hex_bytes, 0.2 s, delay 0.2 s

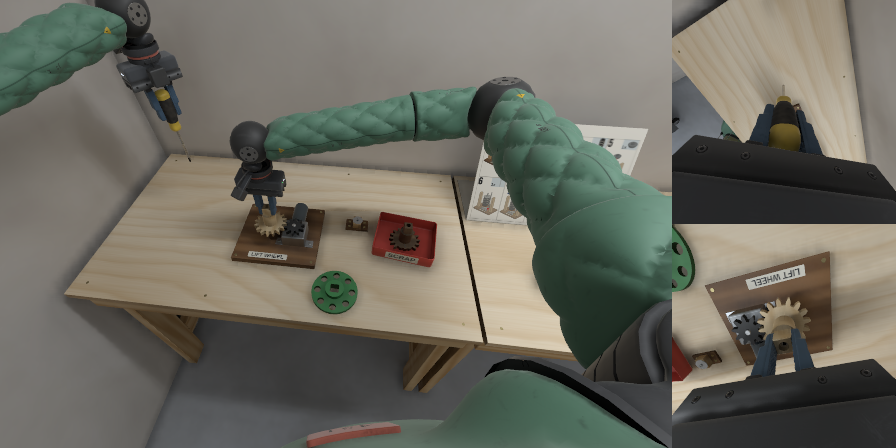R -179 590 551, 0 100 0, -99 0 11, 21. L -407 389 688, 0 100 0, 69 0 72, 29. Base. Head -18 49. Camera 720, 0 76 65, 100 0 0

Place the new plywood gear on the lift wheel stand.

8007F68047FB7F9802998800800800800800800FEE800800800800800
